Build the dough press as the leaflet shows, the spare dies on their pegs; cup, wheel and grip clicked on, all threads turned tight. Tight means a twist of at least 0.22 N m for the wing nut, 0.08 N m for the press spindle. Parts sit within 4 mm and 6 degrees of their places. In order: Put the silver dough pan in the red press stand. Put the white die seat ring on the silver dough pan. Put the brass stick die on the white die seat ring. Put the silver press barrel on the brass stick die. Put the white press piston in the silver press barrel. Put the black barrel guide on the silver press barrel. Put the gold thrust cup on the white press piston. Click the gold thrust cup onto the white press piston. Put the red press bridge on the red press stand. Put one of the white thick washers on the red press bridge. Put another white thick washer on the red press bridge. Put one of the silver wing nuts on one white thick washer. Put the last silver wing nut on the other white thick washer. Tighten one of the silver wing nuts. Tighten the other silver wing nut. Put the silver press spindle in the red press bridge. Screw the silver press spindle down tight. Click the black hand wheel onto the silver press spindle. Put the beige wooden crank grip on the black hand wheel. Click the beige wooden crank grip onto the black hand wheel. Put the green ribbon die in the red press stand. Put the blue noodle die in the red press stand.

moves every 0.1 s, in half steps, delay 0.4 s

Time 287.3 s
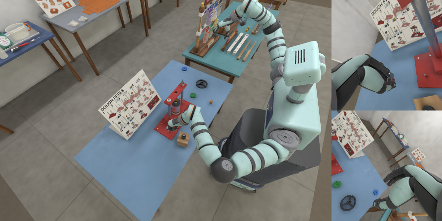C556 R577638476500600500406500535046t512510605i518568605m503569605e658634489 L502701356501600500600499504008t513472604i518451605m503452605e548650283

L491418562500494500500
L489428567499492503500
L489450567499492503500
L491476562501494502500
L493494542501496502500
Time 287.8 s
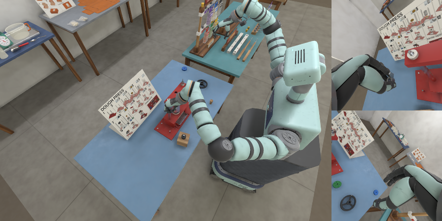C556 R577638476500600500406500535046t512510605i518568605m503569605e658634489 L500676371501600500600499509008t513472604i518451605m503452605e546639299

L497504522501496502500
L500510506
L499512498
L501510496
hold
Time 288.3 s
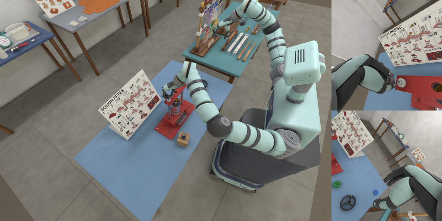C556 R577638476500600500406500535046t512510605i518568605m503569605e658634489 L497668388500600499599500515008t513472604i518451605m503452605e547634320

hold
hold
hold
hold
L502498493
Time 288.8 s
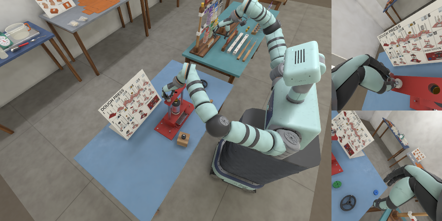C556 R577638476500600500406500535046t512510605i518568605m503569605e658634489 L497670388500600499599500516008t513472604i518451605m503452605e546636322

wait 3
L502500499
L503502501t500490496m500504498
L502504499
L501504497
L503504497
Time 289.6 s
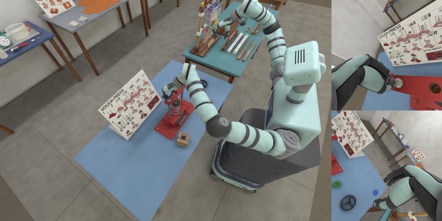C556 R577638476500600500406500535046t512510605i518568605m503569605e658634489 L497671388500600499599500516008t513472604i518451605m503452605e546636321

L503504497
L501504497
L501504497
hold
L503498495
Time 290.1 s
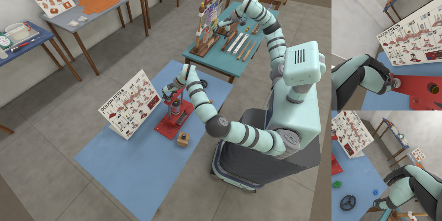C556 R577638476500600500406500535046t512510605i518568605m503569605e658634489 L497672388500600499599500516008t512472604i517451605m503452605e546636321

hold
hold
L503498497501544497500
L503498497501586497500
L504498494502598499500
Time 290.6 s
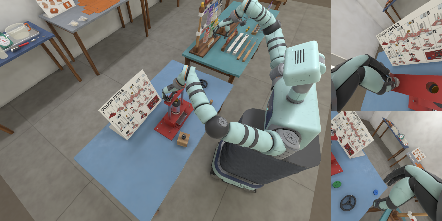C556 R577638476500600500406500535046t512510605i518568605m503569605e658634489 L497674388500600500599500516008t512472604i518451605m503452605e546637321

L503498497500594500500
L503496497501558502500
hold
hold
hold
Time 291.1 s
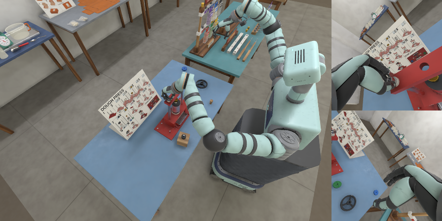C556 R577638476500600500406500534046t512510605i518568605m503569605e658634489 L497674388501600499590499457008t513472604i517451606m503452605e543644310

Lt499493498i500506498m501502499
Lt500498500i500502500m500501500
L503496497500502500500t500501500i500499500m500499500
Lt500501500i500499500
Lt500502500i500498500m500498500
Lt500503500i500498500m500498500
Lt500506500i500493499m500492500
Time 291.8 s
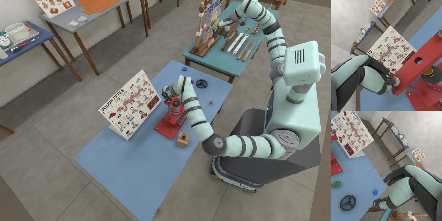C556 R577638476500600500406500534046t512510605i518568605m503569605e658634489 L497674388500600500582500443009t513472604i518450606m503452605e543647307

Lt500506500i500491499m500490500
Li500494499m500492500
Li500497500
hold
hold
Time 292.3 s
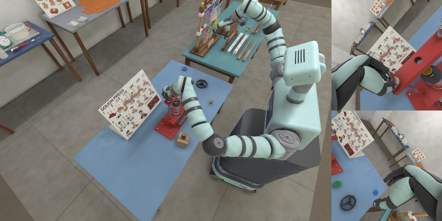C556 R577638476500600500406500534046t512510605i518568605m503569605e658634489 L497674388500600500582500442019t513477604i518445605m503446605e543647307

L501494497
L501484497
L502474499
L504466499
L504464499
L499476498503500503500
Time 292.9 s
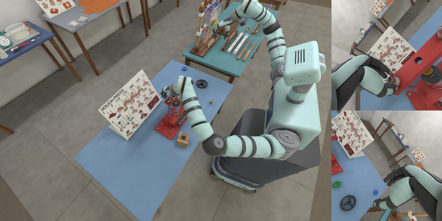C556 R577638476500600500406500535046t512510605i518568605m503569605e658634489 L497673388500600500582500442028t513480604i518440605m503440605e543647307

L497488499507500508500
L494492500511500515500e501504483
L492492501515500520500
L494496500513500519500
L494500500511500515500
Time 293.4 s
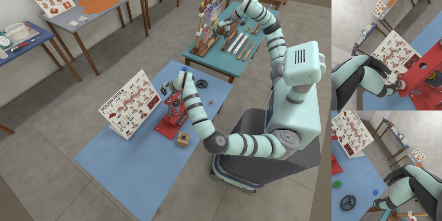C556 R577638476500600500406500535046t512510605i518568605m503569605e658634489 L497666388498600501582502442028t513480604i518440605m503440605e543644308

L497502499507500508500
L501504497503500503500
hold
L501498497
hold
